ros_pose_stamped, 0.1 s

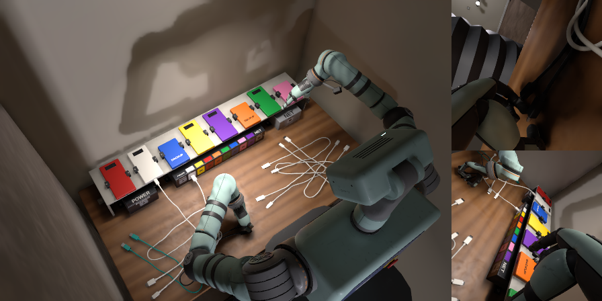R 497 -268 1046, 8 -2 -100, 25 97 0, 61, tips 13 -11 103, 13 89 104, 5 37 62. L 298 73 799, -3 -30 -95, 99 -10 0, 10, tips 14 -23 90, 14 -55 91, 6 -36 63. Base. Camera -61 446 2074, 44 -32 -84, -56 -83 2
right_pose: {position: {x: 0.4975, y: -0.2676, z: 1.0461}, orientation: {x: 0.126, y: 0.991, z: -0.004, w: 0.042}}
right_gripper: {position: 0.0608}
right_thumb: {thumb_x: 0.0127, thumb_y: -0.0106, thumb_z: 0.1032}
right_index: {index_x: 0.0132, index_y: 0.0888, index_z: 0.1039}
right_middle: {middle_x: 0.0054, middle_y: 0.0367, middle_z: 0.0624}
left_pose: {position: {x: 0.2984, y: 0.0729, z: 0.7995}, orientation: {x: 0.734, y: 0.661, z: -0.114, w: 0.104}}
left_gripper: {position: 0.0100}
left_thumb: {thumb_x: 0.0142, thumb_y: -0.0233, thumb_z: 0.0902}
left_index: {index_x: 0.0144, index_y: -0.0553, index_z: 0.0915}
left_middle: {middle_x: 0.0055, middle_y: -0.0364, middle_z: 0.0625}
base: {forward: 0.0000, left: 0.0000, turn_left: 0.000}

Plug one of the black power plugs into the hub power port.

right_pose: {position: {x: 0.4974, y: -0.2675, z: 1.0462}, orientation: {x: 0.126, y: 0.991, z: -0.005, w: 0.042}}
right_gripper: {position: 0.0605}
right_thumb: {thumb_x: 0.0126, thumb_y: -0.0103, thumb_z: 0.1033}
right_index: {index_x: 0.0138, index_y: 0.0890, index_z: 0.1043}
right_middle: {middle_x: 0.0054, middle_y: 0.0367, middle_z: 0.0625}
left_pose: {position: {x: 0.3002, y: 0.0866, z: 0.7992}, orientation: {x: 0.734, y: 0.661, z: -0.114, w: 0.103}}
left_gripper: {position: 0.0102}
left_thumb: {thumb_x: 0.0143, thumb_y: -0.0227, thumb_z: 0.0906}
left_index: {index_x: 0.0143, index_y: -0.0552, index_z: 0.0916}
left_middle: {middle_x: 0.0055, middle_y: -0.0365, middle_z: 0.0627}
